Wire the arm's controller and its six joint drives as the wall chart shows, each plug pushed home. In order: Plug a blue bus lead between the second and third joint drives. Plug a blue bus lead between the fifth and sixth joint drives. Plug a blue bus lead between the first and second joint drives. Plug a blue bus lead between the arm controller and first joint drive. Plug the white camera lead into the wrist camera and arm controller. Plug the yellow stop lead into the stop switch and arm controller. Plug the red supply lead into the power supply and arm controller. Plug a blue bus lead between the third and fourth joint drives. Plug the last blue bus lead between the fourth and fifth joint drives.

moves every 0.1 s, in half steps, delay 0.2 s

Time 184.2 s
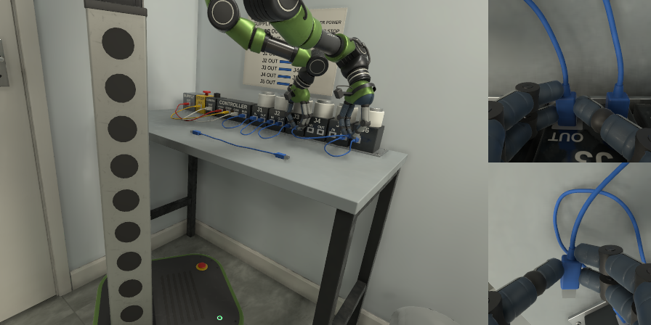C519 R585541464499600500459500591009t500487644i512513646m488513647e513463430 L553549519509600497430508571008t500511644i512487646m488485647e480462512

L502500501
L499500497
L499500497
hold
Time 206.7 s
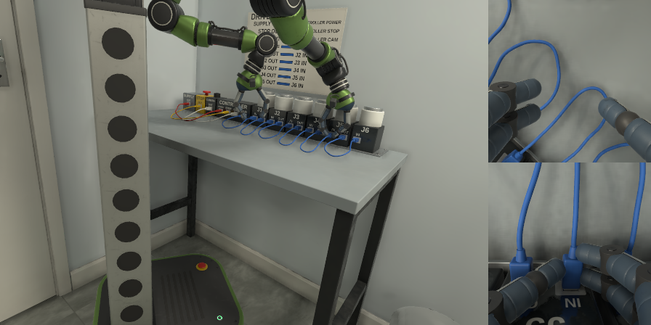C519 R581549497494599509413491548008t500488644i512514646m488514647e516458443 L511541507521598499402521497046t500532645i512469646m488469646e432467515

hold
R509496514
R505496507
R501498503
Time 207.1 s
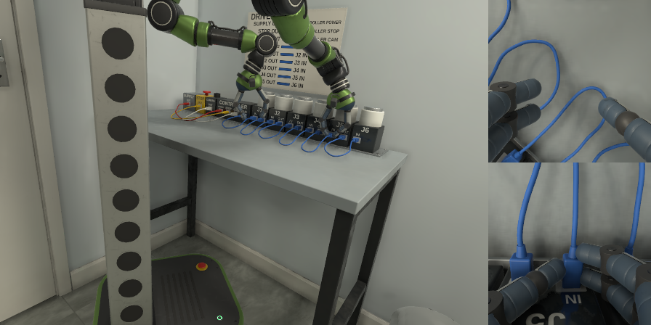C519 R581549497494599508413491548008t500488644i512514646m488514647e516458443 L511541507521598499402521497046t500532645i512469646m488469646e432467515

R498498499
R498498499
hold
hold
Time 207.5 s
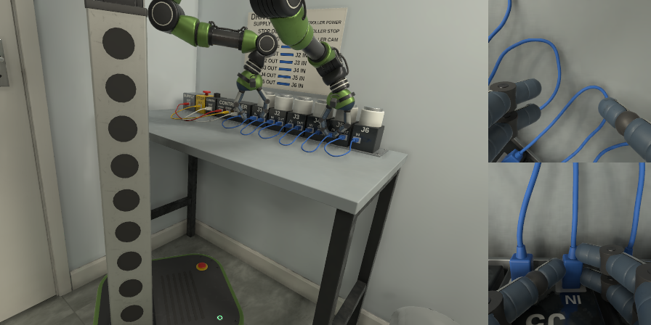C519 R581549497495599509413491548008t500488644i512513646m488514647e515459441 L511541507521598499402520496046t500532645i512469646m488469646e432467515

hold
R496494503t500510496i500492497m500489496 L498496499
R496490503t500495500i500505500m500503499 L498494499
R495478502t500479502i500520501m500518500 L496492498499500497500
R492464498t500474501i500524501m500523500 L496488498
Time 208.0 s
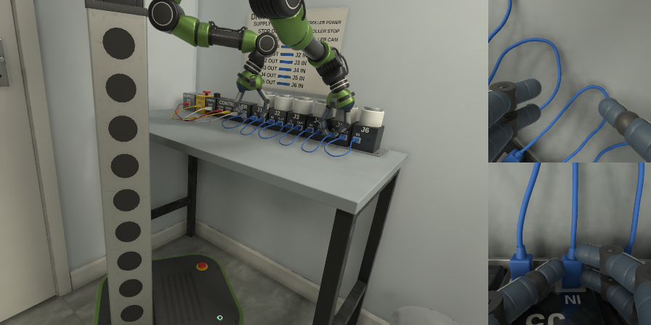C519 R580549497495599509413491548010t500487644i512513646m488514647e515459441 L511540507521598499402521496046t500532645i512469646m488469646e432467515

R480452478500502500500t500477501i500522500m500522500 L494478494499500493500
R469444456500506500500t500485499i500512499m500512499 L494468494500500491500
R455434432500514500500i500505499 L493460492499500488500
R442424419500524500500t500498500i500501500m500501500 L493456492499500488500
